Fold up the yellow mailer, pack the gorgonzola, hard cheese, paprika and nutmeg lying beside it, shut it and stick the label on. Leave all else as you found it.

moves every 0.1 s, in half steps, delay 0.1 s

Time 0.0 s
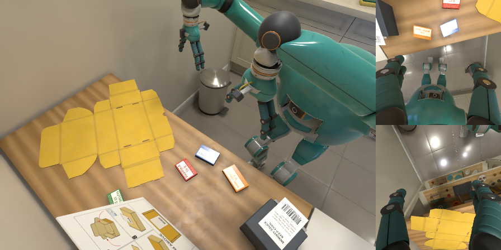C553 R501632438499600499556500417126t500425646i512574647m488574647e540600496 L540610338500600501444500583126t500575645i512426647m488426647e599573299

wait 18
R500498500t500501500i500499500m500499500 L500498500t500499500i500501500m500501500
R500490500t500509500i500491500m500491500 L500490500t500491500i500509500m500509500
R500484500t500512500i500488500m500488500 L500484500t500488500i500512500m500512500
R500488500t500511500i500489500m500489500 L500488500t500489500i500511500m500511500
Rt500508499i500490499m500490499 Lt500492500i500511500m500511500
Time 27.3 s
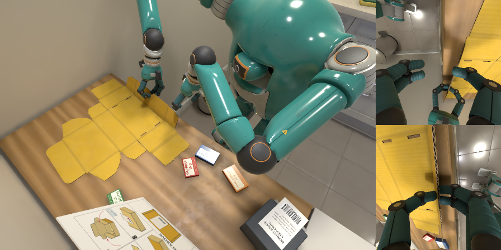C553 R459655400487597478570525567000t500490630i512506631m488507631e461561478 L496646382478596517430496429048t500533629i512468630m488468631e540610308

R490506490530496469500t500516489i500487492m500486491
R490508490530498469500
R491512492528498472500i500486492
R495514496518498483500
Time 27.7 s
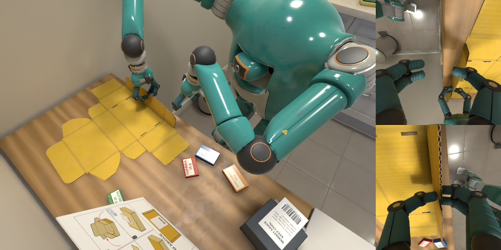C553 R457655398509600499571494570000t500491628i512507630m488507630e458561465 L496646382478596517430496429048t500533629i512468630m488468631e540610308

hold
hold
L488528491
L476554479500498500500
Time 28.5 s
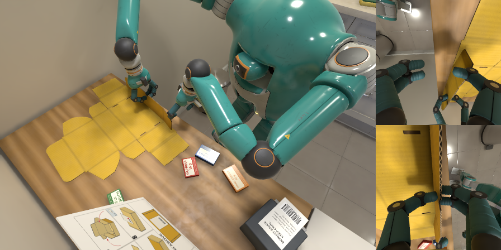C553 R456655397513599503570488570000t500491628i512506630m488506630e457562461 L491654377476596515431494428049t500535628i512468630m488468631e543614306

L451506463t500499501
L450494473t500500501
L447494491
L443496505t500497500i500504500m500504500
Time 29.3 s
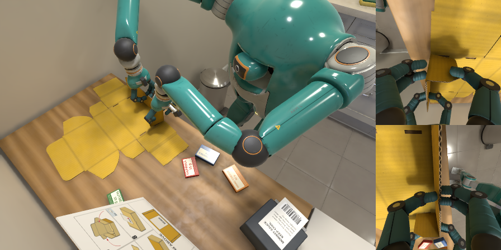C553 R456655397514599503570488570000t500491628i512506630m488506630e457562461 L469656375478596517431497428038t500528630i512473630m488472631e535610315

L475502521t500496500i500500501
L486502515t500499499i500503499m500503499
L490500515t500493496i500509496m500510496
L493500516t500488493i500514493m500515494
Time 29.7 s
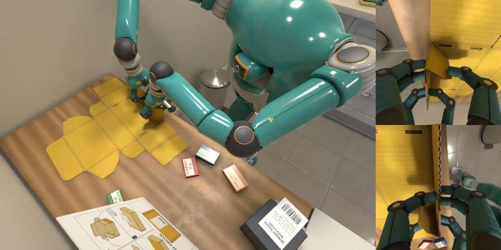C553 R456655397514599503570488570000t500491628i512506630m488506630e457562461 L466656379478596516431496428034t500525629i512474631m488473631e533609319

L497500511t500486493i500514494m500514494
L500500504t500489496i500513496m500513496
L501498502t500493499i500511497m500511497
L500498500t500495501i500511497m500511497
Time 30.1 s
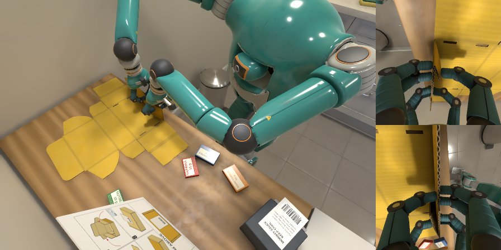C553 R456655397513599503571488570000t500490628i512506630m488505629e457562460 L467657381478596517430496428010t500512623i512485627m488484627e532610320

L500498500t500495500i500511496m500511496
Lt500494499i500512496m500512496
L496498498t500492498i500512495m500512495
Li500513494m500513494
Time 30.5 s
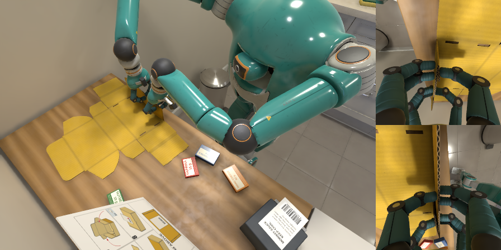C553 R456655397514599503571488570000t500490628i512506630m488505629e457562460 L467656382478596517430496428005t500509625i512488628m488487629e532610320

Lt500490496i500514493m500514493
Li500515492
Lm500515492
hold
Lt500493496i500511494m500511494
Lt500497499i500504498m500504498
Lt500501500i500499500m500499500
Lt500502500i500498500m500498500
Lt500504500i500497500m500497500
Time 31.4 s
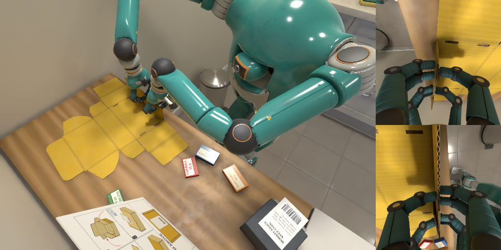C553 R456655397514599503571488570000t500490628i512506630m488505629e457562460 L467656382478596517430496428005t500510626i512487630m488487630e532610320

Lt500505501i500496500m500496500
Lt500515502i500488500m500488500
Lt500523502i500482499m500482499
Lt500522501i500485500
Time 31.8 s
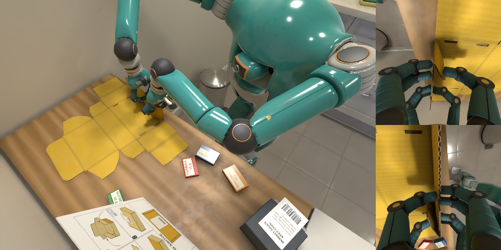C553 R456655397514599503570488570000t500490628i512506630m488505630e457562461 L467656382477596516431496428024t500520628i512479630m488478631e532610320

Lt500518500i500493500m500494500
Lt500508501
L502498499t500497501
L502494499t500492501
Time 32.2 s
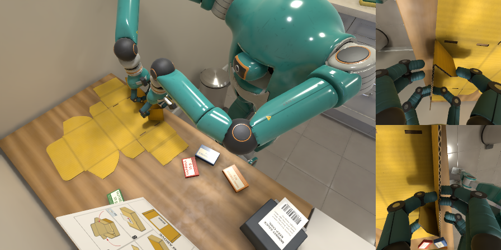C553 R456655397514599503570488570000t500490628i512506630m488505630e457562461 L467656382478596516431496428055t500540629i512469630m488468630e532610320

L501488497t500491500
L502480496500504500500t500494499
L504464495496520505500t500496499
L506450490493540511500
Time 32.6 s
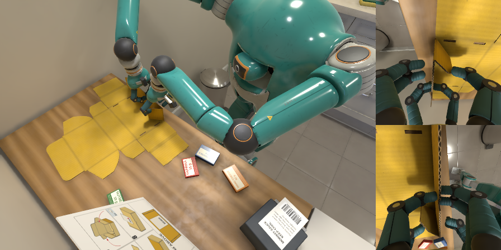C553 R456655397514599503570488570000t500490628i512506630m488506630e457562461 L467653381478596517428496430045t500531629i512469630m488469630e532608320

L512454472490548515500t500499500
L521470456490548515500t500501500
L525488447489548513500
L525500444489548513500
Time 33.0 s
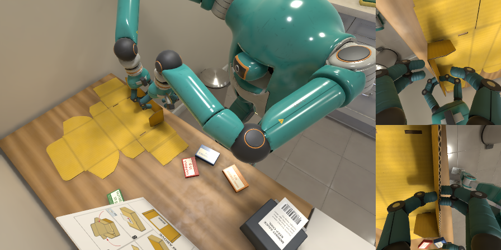C553 R456655397514599503570488570000t500490628i512506630m488505630e457562461 L471644374473595519410482460044t500530629i512469630m488469630e535603311

L527504443491548512500
L527504443491548512500
L527504443490548515500
L526506441490548515500
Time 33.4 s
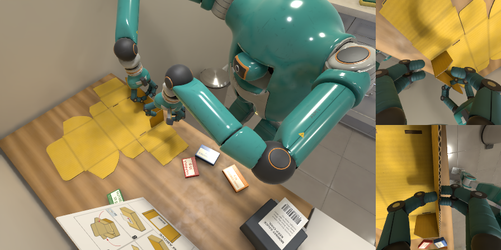C553 R456655397514599503570488570000t500490628i512506630m488505630e457562461 L477644362471593522404471497045t500531629i512469630m488469630e544603299

L526504441489548513500
L524504442489548513500
L525504444489548513500
L527504443490548515500
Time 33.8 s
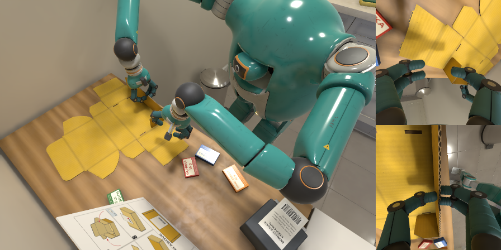C553 R456655397514599503570488570000t500490628i512506630m488506630e457562461 L483645349469592525414462533045t500531629i512469630m488469630e556602289

L527504443490548515500
L524504445491546512500
L515502466494528506500
L503502489497510502500
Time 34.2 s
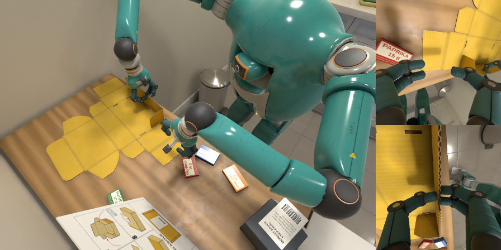C553 R456655397514599503570488570000t500490628i512506630m488505630e457562461 L489646337470591530434458562045t500531629i512469630m488469630e568601282

hold
hold
R505502504500498496500 L497514499502504499500
R505490504499498494500 L497528499502508499500
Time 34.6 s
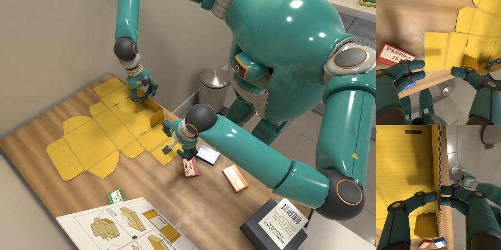C553 R456655397514599503570488570000t500490628i512506630m488505630e457562461 L489646337470591530436458564045t500531629i512469630m488469630e569601281

R502478503496500493500t500516488i500488493 L500540500e504512502
R501472502494500494500 L500544500
R500472500494500494500 L498544501
R500474500496500493500 L496540505
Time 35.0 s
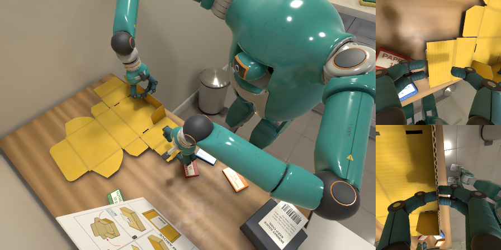C553 R457650398518598500570487571000t500491629i512505630m488505630e457561464 L488655337472591531438458566045t500531629i512469630m488469630e570604282

R500484500 L488522511
R500498500 L481508520
R500512500503498501500 L477498525
R500524500505498504500 L476494527498500501500
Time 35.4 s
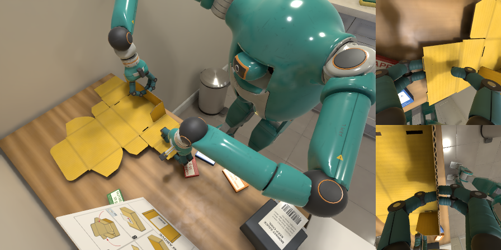C553 R457647398520598499569487571000t500491629i512505630m488505630e458560466 L485659340472591531438458566045t500531629i512469630m488469630e567607284

R500530500506500506500 L476478527488500500500
R500530500505500504500 L475462528476500498500
R500530500505500504500e496504477 L470446531469498502500i500501500
R499528503505500504500 L462438534469498506500
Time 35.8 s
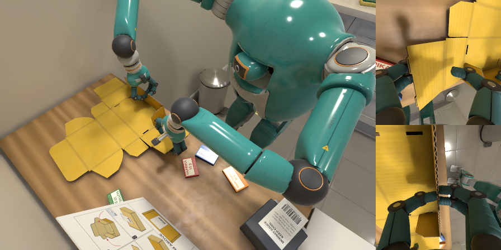C553 R457654398516599503570486570000t500491629i512506630m488505630e457562462 L479651347471594517438468571045t500531629i512468631m488469630e554601291

R500518500504500502500 L453436539473498509500i500502500
L445444548477498508500
R501514502502500499500 L437456555484498509500i500502500
L433468557491500508500i500502500
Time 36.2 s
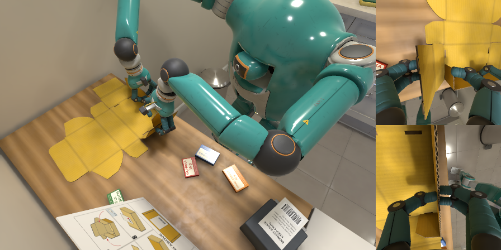C553 R457655397514599504570487570000t500491628i512506629m488506630e457562460 L469639355465594501438476575045t500531629i512469631m488469630e542593299

L436484553497500506500i500502500
L438496552504502507500t500501501i500502500
L442510547507504505500
L444520544509504504500
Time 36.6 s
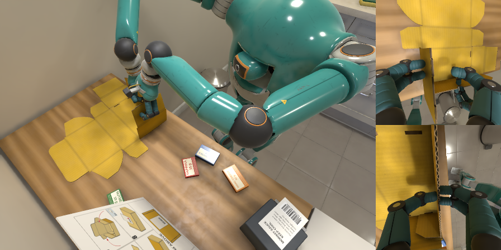C553 R457655397514599504570487570000t500491628i512506629m488506630e457562460 L455637367461592501440474576045t500531629i512470631m488469630e531589313

L451526535510502506500
L462526526509502504500i500499500m500503500
L477518513506502503500
Lm500503501
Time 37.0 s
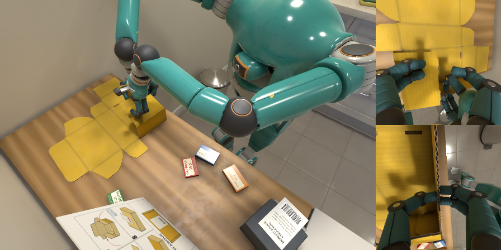C553 R457655397514599504570487570000t500491628i512506629m488506630e457562460 L446641374460591508442468575045t500532630i512470631m488469630e527593322

hold
hold
L508474482
L517446461
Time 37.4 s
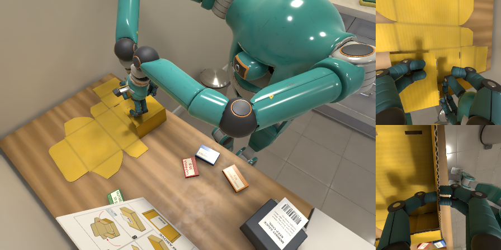C553 R457655397514599504570487570000t500491628i512506629m488506630e457562460 L446641374459591509443467575044t500532630i512470631m488471631e527593323

L508442442m500499501
R501512502 L496454433m500499500
R501508502 L485466426m500499500
R501502502 L484476424501500497500t500501500i500499500m500498500
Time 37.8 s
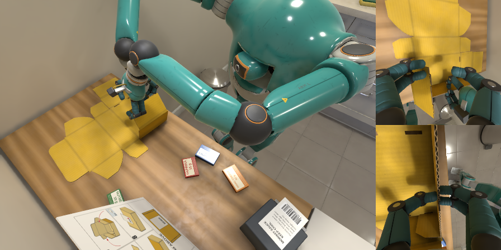C553 R457655397514599504570487570000t500491628i512506629m488506630e457562460 L447629360458591509443467575045t500532630i512470631m488470631e531588314

R501496502 L513490430506496494500m500498500
R501492502 L548502438510494494500
R509494499502494499500 L564516443512494493500
R519498496502490499500 L561524446511494491500
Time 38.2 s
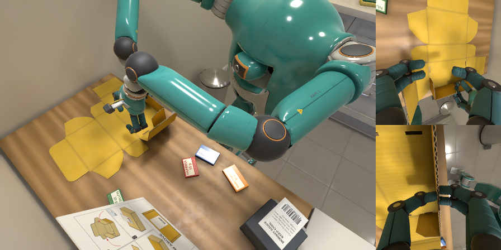C553 R457654398514599504570487570000t500491628i512506630m488506630e457561461 L452628346461591512439465571047t500533630i512469631m488469631e537587305

R521500497500488500500 L546548460513494490500
R518502499500488500500 L529570474513494490500
R511506498 L518584483513494490500
R504512500501496497500 L511580487511496491500
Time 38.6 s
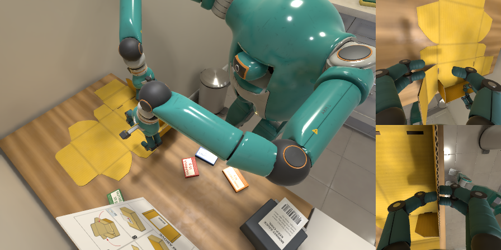C553 R461654397514599506564487576000t500491628i512506630m488506630e457561460 L462640338467592519434463565047t500533630i512469631m488469631e547594295

R502516499500498500500 L506550494506498494500
R500514500500500500500 L502518499
R500516500
hold
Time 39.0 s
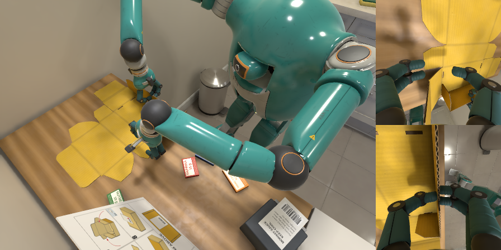C553 R461655397514599505563487576000t500491628i512506630m488506630e457561459 L463648337470593522431463562047t500533630i512469631m488468631e548600295

Rt500515490i500487492
hold
R500512500 L500500500
R500496500497500495500 L509504504500496500500
R500478500495500491500 L518510503502494499500
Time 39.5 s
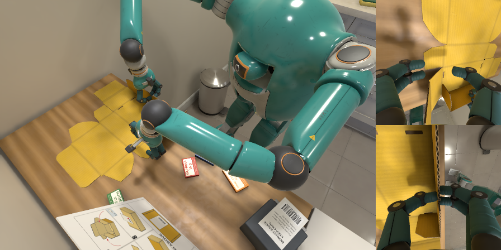C553 R461655397514599505563487576000t500491628i512506629m488506630e457561459 L463649337470593522431463562047t500533630i512469631m488468631e549601295

R500462500494498490500 L517526502
R502454499492498491500 L509540499500498500500
R500456500492500491500 L502546499
R500460500494500490500 L496542505
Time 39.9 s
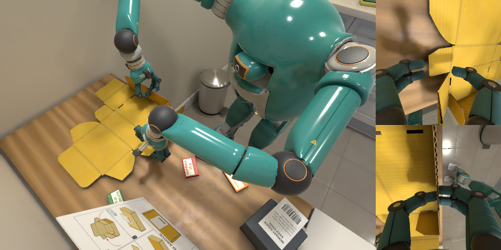C553 R462646397521598500562487577000t500491629i512506629m488506630e458560465 L466655337469593522429463560047t500533630i512469631m488468631e551604294

R500476500496500493500 L486528512
L478512517
L475500521
R500504500 L475498521497500499500
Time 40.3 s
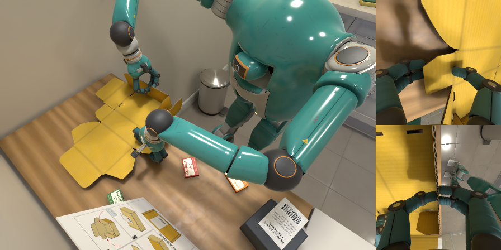C553 R462642397524597497562487578000t500491629i512506629m488506630e459559468 L463660340470593522429463560047t500533630i512469631m488468631e549607297

R500516500503500501500e497500490 L479504516488500486500
R500528500505500504500e496500481 L486514512477498472500
R498532501506500506500 L492516509471498466500
R500532500507500508500 L494512506470498464500
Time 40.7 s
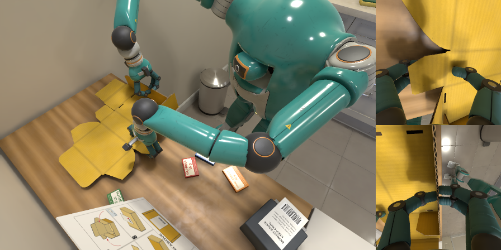C553 R462646397522598500562486577000t500491629i512506629m488506630e458559466 L459662343483598511425480563047t500533630i512469631m488468631e539603306

R502532499507500508500 L493506504469498467500
R500532500506500506500 L494504506471500470500
R500532500506500506500 L490498510470498480500
R500530500505500509500 L483488514468498493500
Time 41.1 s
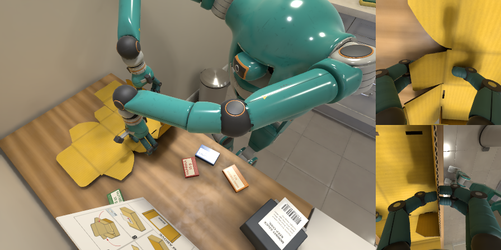C553 R461653397517598504563486577000t500491629i512506630m488506630e457561461 L458663343506599490423511563047t500533630i512468631m488468631e526597326

R501520502 L476480518471498505500m500500499
L472480523479500512500
Rt500515489i500487493 L464482530500502516500
L459486533521504516500i500501499
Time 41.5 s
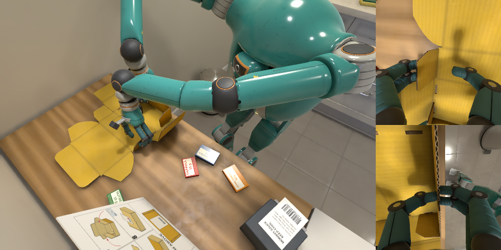C553 R461655397513599505563488576000t500491628i512506629m488506630e457561460 L452659349500597475422516560048t500533630i512468631m488468630e522593341

L461492532535506517500m500501500
L462502531540506518500
L468512525535504517500
L475520521527502515500m500502500
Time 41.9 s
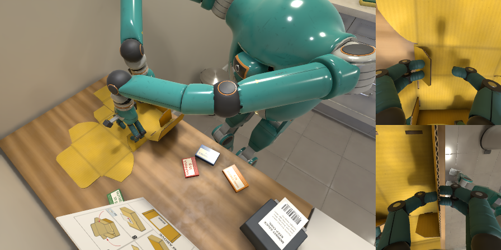C553 R461655397513599505563488576000t500491628i512506629m488506630e457561460 L444658355489599498424492564048t500533630i512469630m488467631e522594338

L480522514517502513500
L486522508509500508500m500502500
L491516505505500504500
hold
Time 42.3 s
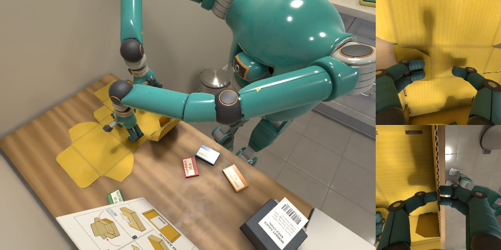C553 R461655397513599505563488576000t500491628i512506629m488506630e457561460 L441663358481598509425480563047t500533630i512469630m488469631e524598335

hold
R505512513490502510500t500511493i500490495m500490494 L505482493
R511512524474504524500t500504498i500496499m500496499 L510460490500498500500t500497499i500504500m500504500
R513510527464504530500t500499500i500501500m500501500 L510434490503490501500t500496499i500505500m500505500
